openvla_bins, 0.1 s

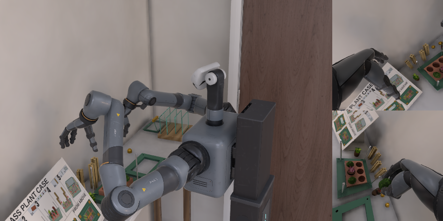R -210 111 1797, 3 92 40, -94 16 -30, 26, tips 16 26 123, 26 69 124, 6 67 125, -14 43 57. L -309 128 1466, 2 92 39, 88 17 -44, 96, tips 17 13 122, 29 -106 123, 6 -107 125, -18 -107 121. Camera 1015, -3 -92 -39

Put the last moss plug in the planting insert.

124 137 112 127 120 125 29 128 128 128 128 128 128 128 128 128 128 128 128 128 128 128 128 128 128 255 128 128 128 128 128 128 128 128 128 128 128 128
